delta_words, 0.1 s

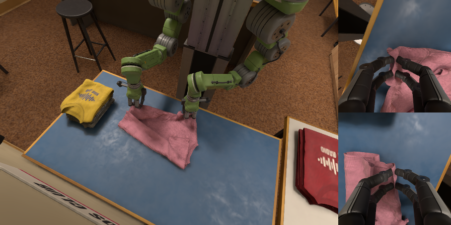R -120 735 508, 0 100 -1, 29 0 96, 0, tips 18 -8 145, 18 7 144, -18 7 144, -18 -9 144. L 146 762 468, 0 100 0, 9 0 -100, 1, tips 18 9 144, 18 -8 144, -18 -8 144, -18 8 144. Base. Camera 1615, 5 85 53, 100 -6 0

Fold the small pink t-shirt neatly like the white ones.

R right 5 up 3 away 11 tipaway 1 cw 3t500522488i500470481m500469480r500532480 L right 5 up 1 cw 1 close 1t500478488i500531480m500532480r500469480 B500500500
